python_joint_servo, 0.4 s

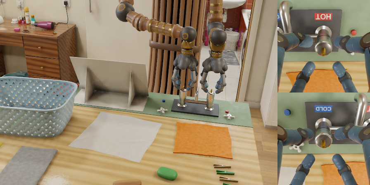R joints 0 43 -81 79 42 -87 24, 521 192 140, -1 0 -100, 62 78 0, 60, tips 0 -40 179, 40 0 179, 0 40 179, -40 0 179. L joints -57 -6 65 108 5 -106 -46, 504 341 140, 0 0 -100, -78 63 0, 60, tips 0 39 179, 41 0 179, 0 -40 179, -40 0 178. Torso joints 619. Base. Camera 2168 461 899, -85 -27 -44, -32 95 2
right.servo_j([0.005, 0.748, -1.418, 1.373, 0.741, -1.525, 0.423])
right.gripper.move(0.060)
right.move_thumb(0.000, -0.040, 0.179)
right.move_index(0.040, 0.000, 0.179)
right.move_middle(0.000, 0.040, 0.179)
right.move_ring(-0.040, 0.000, 0.179)
left.servo_j([-0.990, -0.100, 1.142, 1.893, 0.092, -1.851, -0.803])
left.gripper.move(0.060)
left.move_thumb(0.000, 0.039, 0.179)
left.move_index(0.041, 0.000, 0.179)
left.move_middle(0.000, -0.040, 0.179)
left.move_ring(-0.040, 0.000, 0.178)
torso.move(0.619)
base.move(0.000, 0.000, 0.000)

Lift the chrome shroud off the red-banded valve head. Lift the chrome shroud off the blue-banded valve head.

right.servo_j([-0.012, 0.724, -1.420, 1.306, 0.719, -1.467, 0.399])
right.gripper.move(0.045)
right.move_thumb(0.000, -0.031, 0.179)
right.move_index(0.033, 0.000, 0.179)
right.move_middle(0.000, 0.032, 0.179)
right.move_ring(-0.032, 0.000, 0.179)
left.servo_j([-0.980, -0.124, 1.110, 1.829, 0.112, -1.770, -0.782])
left.gripper.move(0.045)
left.move_thumb(0.000, 0.031, 0.179)
left.move_index(0.035, 0.000, 0.179)
left.move_middle(0.000, -0.032, 0.179)
left.move_ring(-0.034, 0.000, 0.178)
